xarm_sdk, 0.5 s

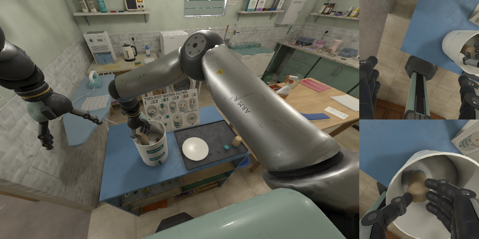R 564 69 1102, 1 -1 -100, 72 -69 1, 20, tips 0 -19 144, 23 18 146, 0 18 147, -23 18 146. L 485 261 1291, 0 1 -100, 35 -94 0, 126, tips 0 76 145, 23 -74 147, 0 -74 147, -23 -74 147. Base. Head -16 46. Camera 133 -19 1621, 67 -19 -72, -27 -96 0
right.set_servo_cartesian([564.1, 69.1, 1102.0, 179.6, 0.0, 46.2])
right.set_gripper_position(134)
right.move_thumb(0.0, -19.2, 144.2)
right.move_index(23.0, 17.6, 146.1)
right.move_middle(0.0, 18.5, 146.9)
right.move_ring(-23.0, 17.8, 146.3)
left.set_servo_cartesian([484.6, 261.2, 1290.9, -179.7, -0.2, 20.4])
left.set_gripper_position(850)
left.move_thumb(0.0, 75.7, 144.9)
left.move_index(23.0, -74.0, 146.5)
left.move_middle(0.0, -74.1, 146.5)
left.move_ring(-23.0, -74.1, 146.5)
base.move(0.0, 0.0, 0.0)
head.move(-15.8, 46.0)

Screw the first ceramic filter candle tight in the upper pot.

right.set_servo_cartesian([563.6, 69.3, 1096.7, 179.6, -0.2, -5.5])
right.set_gripper_position(34)
right.move_thumb(0.0, -16.8, 143.5)
right.move_index(23.0, 16.6, 145.3)
right.move_middle(0.0, 14.5, 145.9)
right.move_ring(-23.0, 16.6, 145.6)
left.set_servo_cartesian([484.9, 261.0, 1290.7, -179.6, -0.2, 20.4])
base.move(0.0, 0.1, 0.0)
